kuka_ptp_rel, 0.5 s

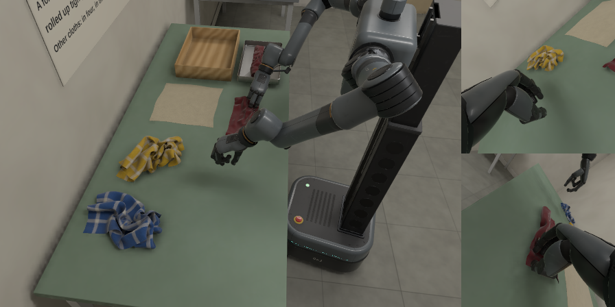R joints 59 61 -93 120 52 -21 -10, 457 -23 17, 26 8 -96, -4 100 8, 19, tips 17 32 122, 25 64 123, 6 70 123, -13 40 62. L joints 39 125 -85 136 19 -21 93, 418 426 127, 1 0 -100, -99 -17 -1, 19, tips 16 -29 124, 25 -65 124, 6 -64 124, -13 -40 66. Torso joints 662. Base. Camera 163 1127 963, 23 -64 -73, -94 -34 1

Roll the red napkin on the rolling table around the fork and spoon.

R: PTP_REL {A1 0.03, A2 -0.02, A3 -0.02, A4 -0.04, A5 0.05, A6 0.02, A7 -0.03}
R: GRIP(22.1)
R: SET_thumb({thumb_x 0.1, thumb_y -2.7, thumb_z 0.9})
R: SET_middle({middle_x 0.0, middle_y 1.0, middle_z 0.7})
R: SET_ring({ring_x -0.1, ring_y 1.0, ring_z -0.4})
L: PTP_REL {A1 -0.01, A2 -0.04, A3 0.03, A4 -0.03, A5 0.05, A6 -0.02, A7 -0.04}
L: GRIP(18.4)
